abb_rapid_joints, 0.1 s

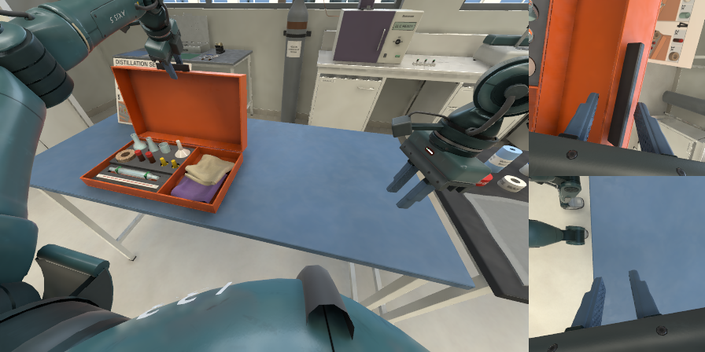R joints 104 53 -92 113 -73 90 137, 405 -188 178, -3 14 -99, 97 23 0, 31. L joints 112 38 -102 41 -97 73 -83, 688 461 303, 52 26 -82, 85 -2 53, 46. Torso joints 377. Base. Head 14 44. Camera 109 20 459, 70 17 -69, 24 -97 0
T_ROB_R: MoveAbsJ [104.2,53.4,-91.7,113.0,-73.0,89.5,136.9], vmax, fine, tool0;
T_ROB_R: g_MoveTo 31.0;
T_ROB_L: MoveAbsJ [112.1,37.5,-102.0,40.8,-96.9,73.4,-83.5], vmax, fine, tool0;
T_ROB_L: g_MoveTo 46.0;
Set_torso [377.3];
Set_base [0.0,0.0,0.0];
Set_head [14.0,44.0];

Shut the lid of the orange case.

T_ROB_L: MoveAbsJ [112.4,37.7,-102.0,41.0,-96.6,74.6,-83.8], vmax, fine, tool0;
T_ROB_L: g_MoveTo 42.0;
Set_base [0.1,0.0,0.0];
